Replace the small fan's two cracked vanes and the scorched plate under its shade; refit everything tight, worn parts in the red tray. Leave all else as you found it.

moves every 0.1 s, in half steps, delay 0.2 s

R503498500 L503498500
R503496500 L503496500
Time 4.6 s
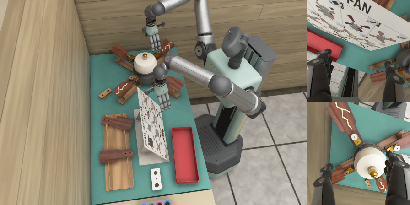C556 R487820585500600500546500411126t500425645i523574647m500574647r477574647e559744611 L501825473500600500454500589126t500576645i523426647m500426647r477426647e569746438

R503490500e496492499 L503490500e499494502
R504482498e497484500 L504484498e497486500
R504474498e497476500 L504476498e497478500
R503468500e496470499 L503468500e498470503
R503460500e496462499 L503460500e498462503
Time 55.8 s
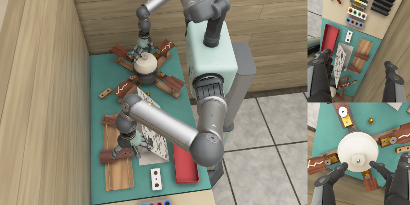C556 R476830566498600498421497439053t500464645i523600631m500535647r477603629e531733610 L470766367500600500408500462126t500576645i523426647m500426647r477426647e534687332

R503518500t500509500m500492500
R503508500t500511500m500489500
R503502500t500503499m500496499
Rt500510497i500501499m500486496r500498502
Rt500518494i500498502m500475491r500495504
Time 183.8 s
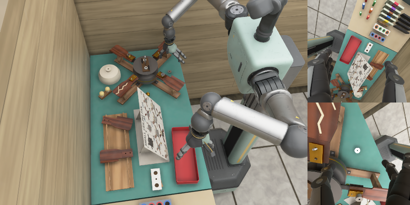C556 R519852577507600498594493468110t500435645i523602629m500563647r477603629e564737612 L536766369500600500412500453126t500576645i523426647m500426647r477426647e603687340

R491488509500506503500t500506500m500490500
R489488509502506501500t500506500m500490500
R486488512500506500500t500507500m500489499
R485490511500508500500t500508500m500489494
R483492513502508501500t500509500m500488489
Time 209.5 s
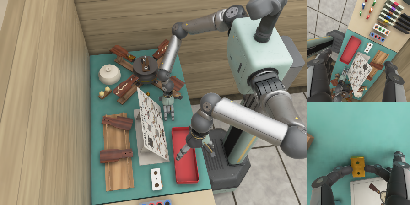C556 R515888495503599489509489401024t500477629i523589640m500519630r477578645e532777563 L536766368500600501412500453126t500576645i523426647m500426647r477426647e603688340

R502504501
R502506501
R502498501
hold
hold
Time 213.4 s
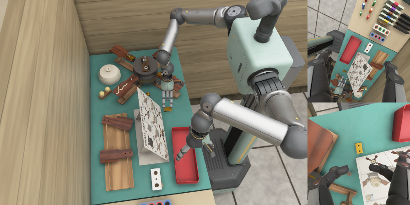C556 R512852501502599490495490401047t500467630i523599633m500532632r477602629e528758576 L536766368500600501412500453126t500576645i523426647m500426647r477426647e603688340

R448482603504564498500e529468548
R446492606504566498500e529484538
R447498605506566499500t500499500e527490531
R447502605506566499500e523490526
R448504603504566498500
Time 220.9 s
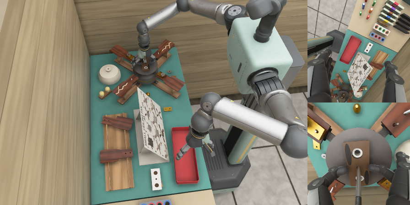C556 R477853566501600499401500488044t500467629i523591638m500529631r477592637e538750592 L536766369500600500412500453126t500576645i523426647m500426647r477426647e604688340

R501494498500506500500t500507497i500496502m500489496r500498501
R501496498500516500500t500508497i500497502m500488495r500497502
R503498500500522500500i500496502m500487495r500496502
R503500500500522500500t500509497i500496502m500486495r500496502
R503502500500516500500i500496502m500485494r500496502
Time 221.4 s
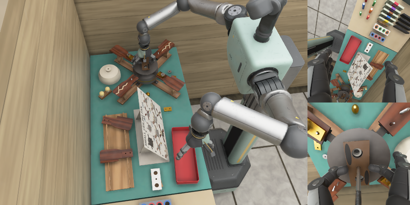C556 R477852566500600500400500494044t500467629i523586641m500529631r477588640e538749592 L536766369500600500412500453126t500576645i523426647m500426647r477426647e604688340

R503504500500508500500i500496502r500496502
R502504501t500505499i500499501m500493498r500499501
Rt500500499i500502499m500500501r500502499
Rt500499501m500501500
hold
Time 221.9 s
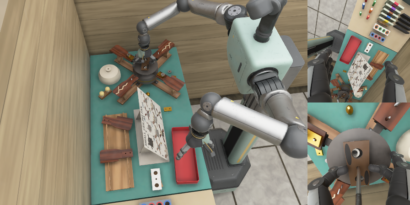C556 R477853566500600500400500506044t500467629i523581643m500529631r477582643e538750592 L536766369500600500412500453126t500576645i523426647m500426647r477426647e603688340

Rt500499503m500502500
Rt500499503m500503501
Rt500495507i500503499m500507506r500502499
Rt500494506i500511494m500509508r500510494
Ri500513492m500505505r500513491
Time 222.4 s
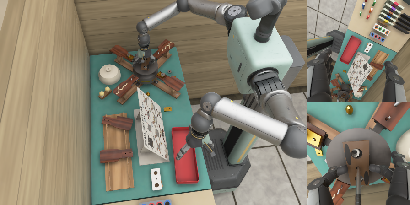C556 R477853566500600500400500506047t500466631i523583642m500531631r477585642e538750592 L536766369500600500412500453126t500576645i523426647m500426647r477426647e603688340

Rt500499501i500510492m500500502r500511492
Rt500502498i500508493m500498500r500509493
Ri500507494r500506495
R503492500t500501498i500506494
R503486500i500505495
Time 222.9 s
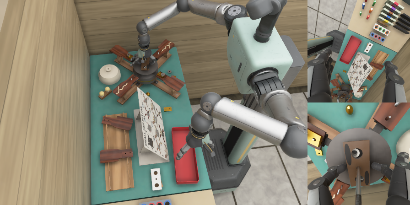C556 R477853566500600500400500505058t500461637i523596635m500537638r477600631e538750592 L536766369500600500412500453126t500576645i523426647m500426647r477426647e603688340

R503480500499496502500t500499500r500502498
R503474500500488500500r500503497
R502472501500468500500
R502474501500444500500i500501500
R503478500500420500500
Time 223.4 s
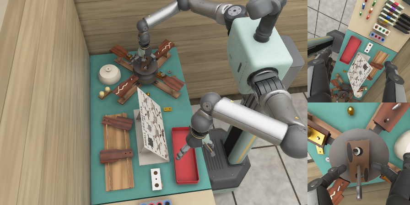C556 R477849565500600500400500501058t500462635i523602629m500537638r477600631e538749593 L536766369500600500412500453126t500576645i523426647m500426647r477426647e604688340

R503484500500402497500e492480497
R503488500500392497500e491478496
R503492500500388500500e492482497
R503496500500396500500
R502498501498410499500
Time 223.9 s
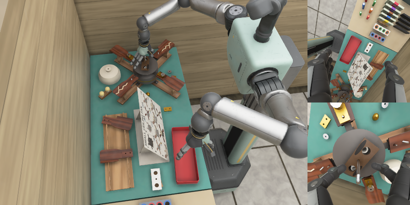C556 R477844565500600500427500432058t500461636i523603629m500537638r477600631e538744594 L536766369500600500412500453126t500576645i523426647m500426647r477426647e604688340

R502498501498432499500
R503498500500458500500
R503498500502480501500
R502498501500492500500
R502498501500498500500
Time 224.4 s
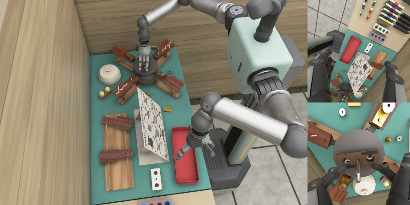C556 R477844565500600500493500400058t500461636i523603629m500537638r477600631e538741594 L536766369500600500412500453126t500576645i523426647m500426647r477426647e603688340

R503498500
hold
hold
Rt500498502i500498502m500502502r500502499
Rt500488507i500491507m500507505r500494504
Rt500475510i500484512m500524509r500484511
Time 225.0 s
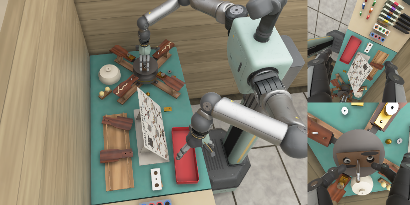C556 R477844566500600500495500400058t500461636i523603629m500537638r477600631e538741594 L536766369500600500412500453126t500576645i523426647m500426647r477426647e603688340

Rt500469507i500477514m500532507r500477513
Rt500477504i500479511m500522504r500480511
Rt500488501
Rt500493499m500506499
hold
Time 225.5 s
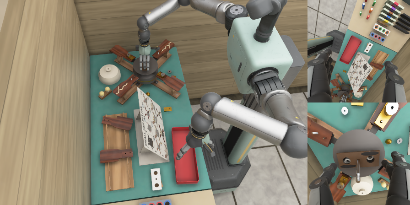C556 R477844566500600500495500400123t500429646i523578645m500569647r477578645e538741594 L536766369500600500412500453126t500576645i523426647m500426647r477426647e603688340

hold
R503510500m500501500
R503526500t500501500m500499500r500499500
R503534500t500504500i500496500m500495500r500496500
R503530500500502500500t500508500i500492500m500492500r500493500
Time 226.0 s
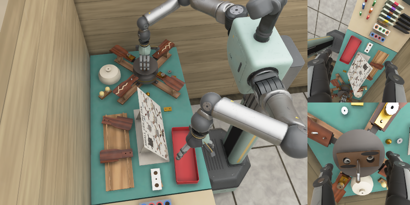C556 R477846566500600500495500400126t500424645i523574646m500574646r477574647e537743593 L536766369500600500412500453126t500576645i523426647m500426647r477426647e603688340

R502520501t500505500i500490500m500495500r500494500
Ri500496500m500495500r500496500
Rt500503502i500500501m500498501r500499501
Rt500512504i500496502m500495502r500496502
Rt500519505i500492503m500491503r500492503
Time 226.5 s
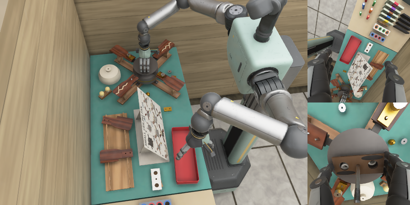C556 R477851565500600500494500400121t500428644i523567646m500568646r477568646e537745592 L536766368500600500412500453126t500576645i523426647m500426647r477426647e603688340

Rt500520504i500490502m500490502r500491502
Ri500490502m500489502r500490502
R503498500
R503494500
R503488500
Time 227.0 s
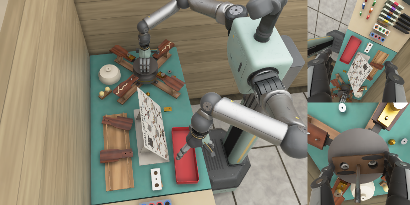C556 R477851566500600500494500400119t500430646i523567647m500567647r477567647e537745592 L536766368500600500412500453126t500576645i523426647m500426647r477426647e603688340

R502482501
R502476501
R503474500
R503472500
R503472500
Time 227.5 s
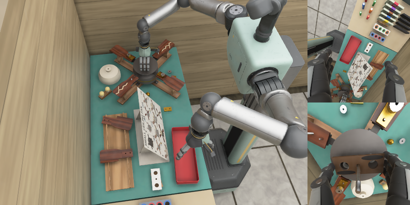C556 R477847566500600500494500400119t500430646i523567647m500567647r477567647e537744593 L536766369500600500412500453126t500576645i523426647m500426647r477426647e603688340

R503472500
R503472500
R503472500
R503472500
R502472501
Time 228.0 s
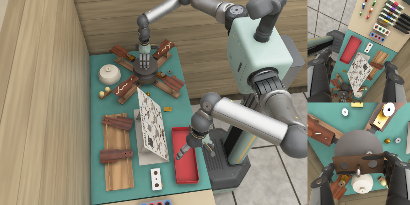C556 R477839566500600500494500400119t500430646i523567647m500567647r477567647e538740595 L536766369500600500412500453126t500576645i523426647m500426647r477426647e603688340

R502472501
R503472500e496484499
R503472500
R503474500
R503474500
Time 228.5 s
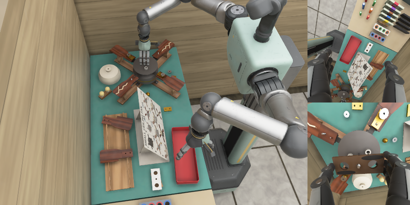C556 R477833566500600500494500400119t500430646i523567647m500567647r477567647e539737596 L536766369500600500412500453126t500576645i523426647m500426647r477426647e604688340

R505470494500496500500e497476498
R508462486500490500500e492466497
R515466469500478500500e492466494 Le494500501
R525478449500466500500e488468489 Le494502501
R532488425500450500500e481464482
